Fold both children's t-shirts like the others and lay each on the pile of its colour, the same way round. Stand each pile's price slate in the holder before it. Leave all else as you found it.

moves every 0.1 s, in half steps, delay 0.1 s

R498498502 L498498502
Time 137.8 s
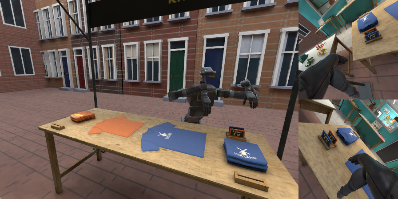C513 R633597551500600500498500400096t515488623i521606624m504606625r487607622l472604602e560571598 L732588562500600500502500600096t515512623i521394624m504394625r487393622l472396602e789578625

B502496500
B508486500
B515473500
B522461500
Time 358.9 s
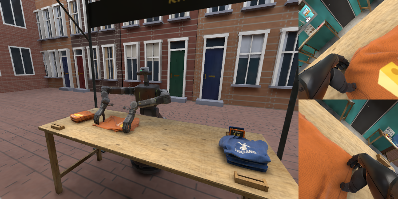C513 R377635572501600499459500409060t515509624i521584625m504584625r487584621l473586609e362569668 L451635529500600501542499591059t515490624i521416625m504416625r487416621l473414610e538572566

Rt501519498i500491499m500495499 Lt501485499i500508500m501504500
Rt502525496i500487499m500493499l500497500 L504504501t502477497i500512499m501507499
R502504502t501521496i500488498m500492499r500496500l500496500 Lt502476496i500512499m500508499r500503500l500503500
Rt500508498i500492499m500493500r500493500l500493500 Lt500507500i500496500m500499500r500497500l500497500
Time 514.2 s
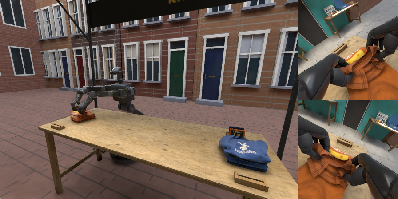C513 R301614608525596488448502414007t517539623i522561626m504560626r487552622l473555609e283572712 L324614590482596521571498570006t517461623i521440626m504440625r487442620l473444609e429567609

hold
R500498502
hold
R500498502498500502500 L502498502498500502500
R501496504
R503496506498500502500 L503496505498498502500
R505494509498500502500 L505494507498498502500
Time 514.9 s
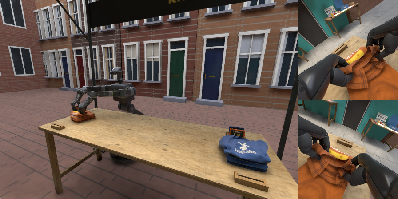C513 R301614608524596487449501414007t517539623i522561626m504560626r487552622l473555609e283572713 L324614590482596520571499570006t517461623i521440626m504440625r487442620l473444609e430566609

R505494509498500502500 L509494509
R507496511498500502500 L509494509498500502500
R509498511 L509496511498500502500
R509498511498500502500 L509498511498500502500
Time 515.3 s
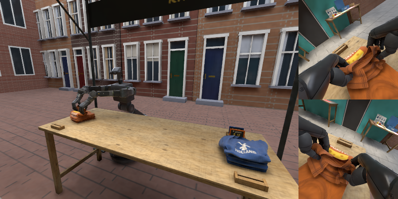C513 R302614610523596485448499414007t517539623i522561626m504560626r487552622l473555609e282571715 L326614591480596519571501571006t517461623i521440626m504440625r487442620l473444609e432566609

R509498511498500502500 L508500513498500502500
R510500512498500502500 L508500513498500502500
R509502511498500502500 L509500511498500502500
R509502511498500502500 L509500509498500502500
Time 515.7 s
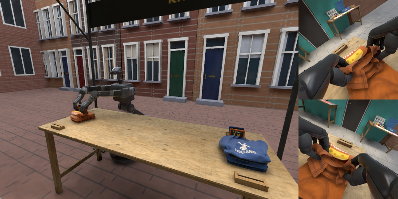C513 R304614612521596484448497414007t517539623i522561626m504560626r487552622l473555609e281572717 L327614593479596517571503571006t517461623i521440626m504440625r487442620l473444609e434566608

R507502509498500502500 L509502509498500502500
R507504507498500502500 L507506509498500502500
R505508507 L503508506
R503510505498500502500 L503508505498500502500
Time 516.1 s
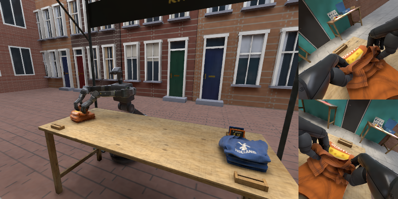C513 R305615613520596482448495415007t517539623i522561626m504560626r487552622l473555609e280572718 L328615595478596515570505571006t517461623i521440626m504440625r487442620l473444609e436567608

R501510504 L501510504
R502508502 L504510503
R500506502
R500496502 L502496500
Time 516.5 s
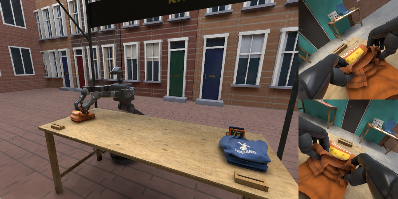C513 R305616613520596481448494415007t517539623i522561626m504560626r487552622l473555609e280573718 L328616595477596515570506571006t517461623i521440626m504440625r487442620l473444609e436567608

R500496502
hold
hold
hold
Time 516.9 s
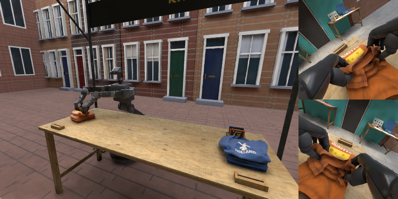C513 R305616613520596481448494415007t517539623i522561626m504560626r487552622l473555609e280573718 L328616595477596515570506571006t517461623i521440626m504440625r487442620l473444609e436567608

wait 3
L502498502i499513496m500506498
R503498505502500500500t500511496i499490497m500495498r500504500l500503500 L503498505t500490496i499509497m500503499r500499501l500497501
R505498507t498500500i499497499m500499499r500508500l500507500 L505498507502500498500t499502500i500501499m500499500r500496501l500493501
R507498507t498490501i499504499m500505499r500508499l499511500 L507498509t498510501i500496499m500496500r500493501l500492500
R507500507t498494501i499501499m500501499r500507500l500507500 L505498509500500500500t498508501i500497500m500497500r500496500l500493500
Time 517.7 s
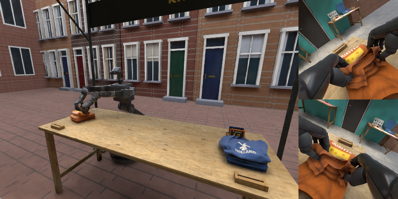C513 R306616614520596482448495415015t516533624i521563626m504563625r487560621l472563609e280573718 L329616596478596516570505571016t516467624i521437625m504437625r487437622l473437609e437567608

R507500507t498489500i500506499m500506499r500509500l500508500 L505498509498500502500t498511501i500493500m500493500r500492500l500492500
R505498507498500500500t499494500i500503500m500502500r500505500l501503500 L505500509i500496500m500496500r500495500l500495500
R505498507498500502500t499489499i500508499m500508499r500508500l500507500 L505500507t500507500i500493500m500492500r500494500l500493500
R505498507t500498500i500505500m500505500r500503500l500503500 L505498507498502502500t500502500i500498500m500496500r500498500l500497500
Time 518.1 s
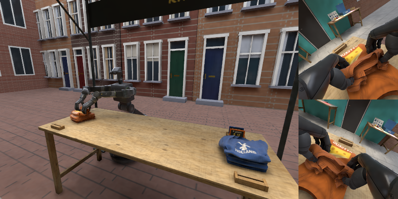C513 R307616615519596481448494415031t514523624i521569625m504569625r487568621l472570609e280573719 L330616597477596515570506571031t515476624i521430625m504430625r487430621l473429610e438567608

R505498507t500495500i500507500m501510500r500507500l500507500 L505498507t500505500i500495500m500492500r500495500l500494500
R505496507498500500500i500504500m500506500l500505500 L505498509t500503500i500497500r500497500
R505496507t500495500i500505500m500506500r500507500l500507500 L505498507t500506500i500495500m500492500r500494500l500494500
R505498507498500502500m500502500r500504500 L505498507498500502500t500503500r500497500
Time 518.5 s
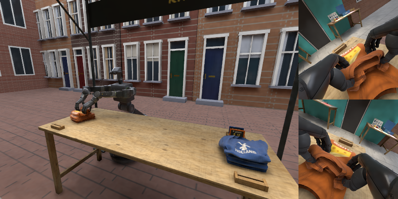C513 R308616616519596480448493415040t514520624i521574625m504576625r487574621l472576609e279573720 L331616598477596514571507570040t515480624i521426625m504423625r487426621l473424610e439567608

R505498507t500495500i500505500m500503500r500505500l500505500 L505498507t500505500i500495500m500493500r500495500l500495500
R505498509l500504500 L505498509m500498500
R505498507t501495500i500505500m500504500r500505500l500505500 L505498507t500506500i500495500m500499500r500494500l500495500
R505498507498500502500 L505498507498500502500r500496500
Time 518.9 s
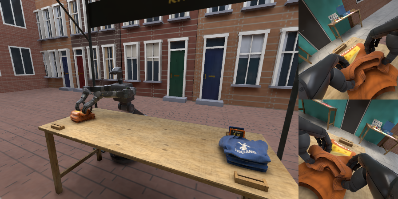C513 R308616617518596480448492415049t515515624i521579625m504579625r487579621l472582610e279574721 L332616599476596513571508570050t515484624i521421625m504418625r487421621l472419610e440567608

R507498507t500494500i500505500m500505500r500505500l500505500 L505498507t500506500i500495500m500498500r500495500l500495500
R505498509t500497500i500503500m500503500r500503500l500502500 L505498509t500503500i500497500
R505498507t500494500i500505500m500505500r500506500l500504500 L505498509t500506500i500495500m500495500r500495500l500496500
R505498507498500502500t500497500i500502500m500502500r500503500 L505498507t501503500i500497500m500498500r500497500
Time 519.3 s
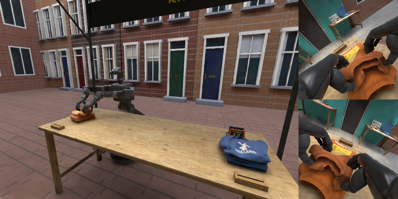C513 R309616618518596479448491415059t515510624i521584625m504584625r487584621l472587610e278574722 L332616600475596512571509570059t514490624i521416625m504416625r487416621l472413610e441568608

R507498507t500494500i500506500m500505500r500506500l501503499 L505498507498500502500t501506500i500494500m500495500r500494500l501497499
R505498507t500497500i500502500m500502500r500502500 L505498507t500503500i500497500m500498500r500497500l500498499
R505498507t500494500i500506500m500506500r500506500l500505498 L505498507t500507500i500494500m500494500r500494500l500495498
R505498507498498502500 L505498507t500505500
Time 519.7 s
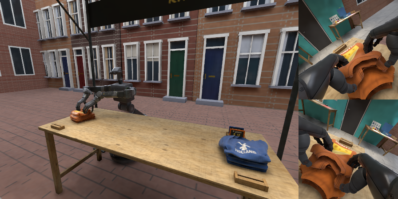C513 R310616620517596478448490415071t515504624i521590625m504590625r487591621l473589609e278574722 L333616601475596511571511570072t515496624i521409626m504410625r487409621l473411609e442568608

hold
R502498502500500500500
R500498502
hold
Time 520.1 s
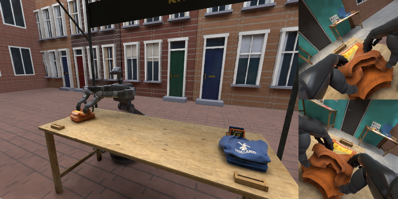C513 R310616620517596478449489415075t515502624i521592625m504592625r487593621l473591609e278574722 L334616602475596511571511570076t515499624i521408626m504408625r487407621l473409609e443568608

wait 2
R500494502502500498500t500503500i500496500m500496500r500496500l499500500 L500494502t500496500i500503500m500504500r500504500l499500500
R500490500505500497500t500510501i500494501m500497501r500493500l500497501 L500490502504500499500i500502500m500501500r500506500l500502501
R500488498507500495500t501519500i500490501m500495501r500493500l500497501 L500488500507500495500t500488500i499505500m500503500
R500490498507500495500t501525498i500487500m500493500r500494500l500497500 L500490500507500495500t500497500m500504500r500503500l500503500
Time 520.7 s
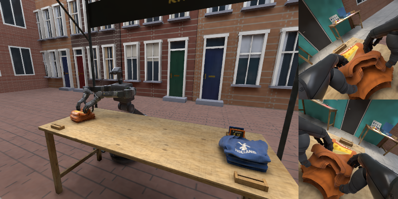C513 R310615620518596480448492415066t515507625i521588626m504589625r487588621l473588610e278573722 L334615602475596513571509570071t515495624i521410626m504410625r487412621l473411609e442567608

Rt501521497i500488499m500492499r500495500l500497499 L498494500505500497500t500496500i500508500m500510500r500505500
Rt499495500i500501500m500497500r500496500l499500499 Lt500497500i500510500m500511500r500505500l500503500
Rt499489501i500501500m500495500r500495500 Li500504500m500505500r500505500l500504500
Rt500499500i500496499m500499500r500492500l499497499 Lt500496500i500504500m500504500r500505500
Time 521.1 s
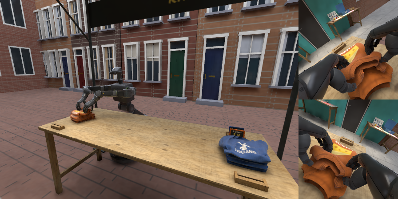C513 R310614619520596482448495415042t515523624i521579626m504583625r487582621l473584610e279573721 L333614601478596516571505570055t515489625i521419626m504419625r487417621l473415609e441567608

Rt500496500i500499500m500496500r500498500l500497500 Lt500496500m500502500l500504500
Rl500497500 Lt500495500i500504500r500507500l499506500
Rr500502500 Lt501487498i500508499m500504499r500507500l499507500
Ri500501500 Lt500498500i500502500m500501500r500502500l500501500
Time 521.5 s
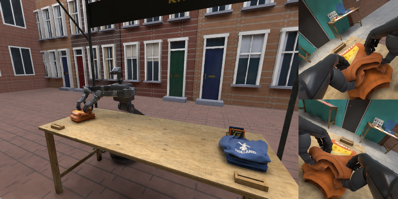C513 R310614620520596482448495414046t515517624i521578626m504579625r487579621l472582609e279573721 L333614601477596515571505570047t515484624i521422626m504422625r487423621l472422610e441567608

Lt500503500i500498500m500499500r500497500l500496500
hold
Lr500497500
hold
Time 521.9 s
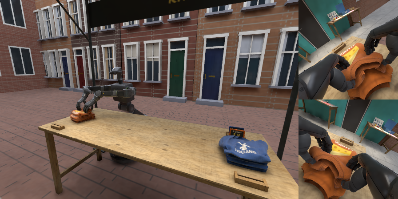C513 R310614620520596482448495415047t515516624i521578626m504578625r487579621l472581609e279573721 L333614601477596516571505570047t515484624i521422625m504421625r487422621l472419610e441567608

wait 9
Rt500503500i500496500m500497500r500497500l500497500 Lt500496500i500503500m500503500r500503500l500502500
Ri500498500m500499500r500494500l500494500 Li500502500m500501500r500505500l500506500
Rt501511499i500494499m500497499r500494500l500494500 Lt500489499i500505500m500502500r500505500
Rt500501500i500499500m500499500r500498500l500497500 Lt499500500i500501500m500499500r500502500l500502500
Rt501508499i500494499m500497500r500496500l500496500 Lt500492499i500505499m500503500r500504500l500503500
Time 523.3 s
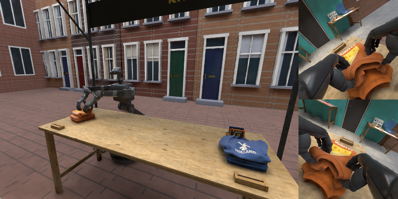C513 R310614620520596482448495415038t515522624i521574625m504576625r487573621l472576609e279573721 L333614601477596516571505571039t515478624i521425625m504423625r487426621l472425610e441567608

Rt501514497i500491498m500495499r500496500l500496500 Lt501486497i500509498m500506499r500504500l500504500
Rt501518496i499489498m500494499 Lt502481496i500511498m500507499
Rt501516496i499490499m500493499r500496500l500496500 Lt502483495i500510498m500507499r500504500l501504500
Rt501511497i500492499m500494499r500496500l501496500 Lt501488496i500508498m500506499r500504500l501504500
